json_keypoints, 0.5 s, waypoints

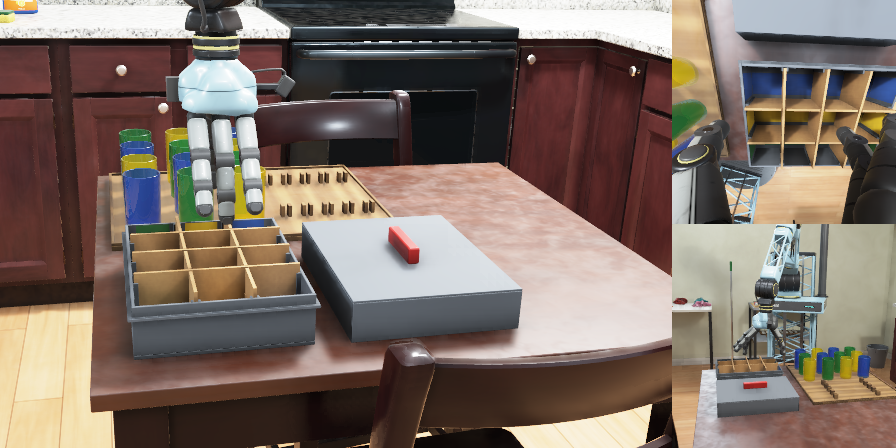R 734 9 894, 2 -4 -100, 38 -93 4, 148, tips 0 -87 176, 30 124 158, 0 85 179, -30 124 157. Camera 1056 -1082 1247, -14 93 -33, 99 16 3
{"arm": {"points": [731.6, 13.2, 1013.4, 702.8, 86.4, 889.8, 766.1, -69.1, 897.3], "thumb": [0.0, -86.8, 176.4], "index": [30.3, 124.0, 157.6], "middle": [0.0, 84.5, 178.6], "ring": [-30.3, 124.3, 156.9]}}

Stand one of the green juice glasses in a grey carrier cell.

{"arm": {"points": [716.4, 43.2, 1034.1, 692.0, 99.7, 911.3, 746.8, -22.3, 917.2], "thumb": [0.0, -71.6, 176.0], "index": [30.3, 124.4, 157.7], "middle": [0.0, 64.0, 178.1], "ring": [-30.3, 124.3, 157.3]}}
